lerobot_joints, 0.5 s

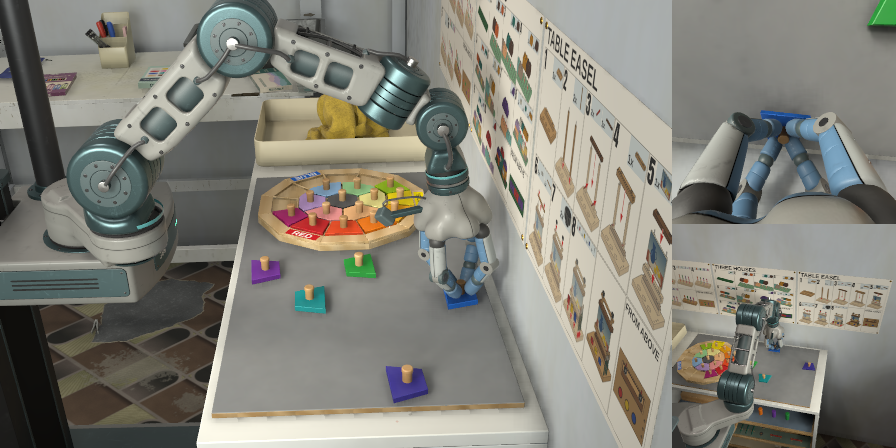R joints 52 -50 38 84 0 49 -53, 651 -143 38, 15 0 -99, 61 79 9, 14, tips 0 -17 157, 17 0 157, 0 16 158, -17 0 157. Torso joints 522. Base. Camera 490 -1137 655, -2 89 -46, 100 1 -3
{"j1.pos": 52.1, "j2.pos": -50.5, "j3.pos": 37.9, "j4.pos": 84.2, "j5.pos": -0.5, "j6.pos": 49.4, "j7.pos": -53.4, "grip.pos": 8, "thumb_x.pos": 0.0, "thumb_y.pos": -16.9, "thumb_z.pos": 157.2, "index_x.pos": 16.8, "index_y.pos": 0.0, "index_z.pos": 157.0, "middle_x.pos": 0.0, "middle_y.pos": 15.6, "middle_z.pos": 157.8, "ring_x.pos": -16.7, "ring_y.pos": 0.0, "ring_z.pos": 157.4, "t1.pos": 522.0, "forward.pos": 0.0, "left.pos": 0.0, "turn_left.pos": 0.0}

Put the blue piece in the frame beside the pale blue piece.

{"j1.pos": 52.0, "j2.pos": -50.4, "j3.pos": 37.2, "j4.pos": 84.2, "j5.pos": -0.5, "j6.pos": 50.2, "j7.pos": -53.4, "grip.pos": 0, "thumb_x.pos": 0.0, "thumb_y.pos": -5.5, "thumb_z.pos": 153.0, "index_x.pos": 1.8, "index_y.pos": 0.0, "index_z.pos": 151.1, "middle_x.pos": 0.0, "middle_y.pos": -0.9, "middle_z.pos": 149.9, "ring_x.pos": -0.8, "ring_y.pos": 0.0, "ring_z.pos": 150.5, "t1.pos": 521.9, "forward.pos": 0.1, "left.pos": 0.0, "turn_left.pos": 0.0}
